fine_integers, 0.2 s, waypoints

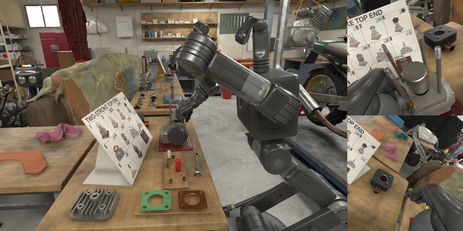R 366 -372 378, 0 0 -100, 100 0 0, 96, tips 15 -12 123, 21 106 124, 4 106 125, -13 107 122, -28 104 102. L 365 -70 141, 3 -32 -95, -99 -11 0, 8, tips 16 -31 125, 15 -62 126, 7 -44 67, -10 -41 60, -22 -40 55. Base. Camera 370 893 499, 4 -94 -33, -100 -4 -2
36638,-37228,37815,-22200,-22217,14,9600,1494,-1202,12307,2112,10563,12425,394,10632,12533,-1255,10667,12163,-2815,10435,10224,36479,-7003,14082,21616,-19397,3493,750,1596,-3075,12502,1520,-6207,12599,685,-4444,6748,-987,-4148,6029,-2182,-4036,5464,0,0,0

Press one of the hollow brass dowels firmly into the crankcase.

36621,-37249,37789,-22204,-22218,18,9600,1492,-1200,12307,2112,10562,12425,393,10631,12533,-1256,10666,12164,-2816,10434,10224,36405,-7079,14791,21618,-19396,3501,0,1502,-3938,12403,1620,-5507,12499,584,-4343,7447,-987,-4048,6628,-2082,-3936,5964,-4,8,2
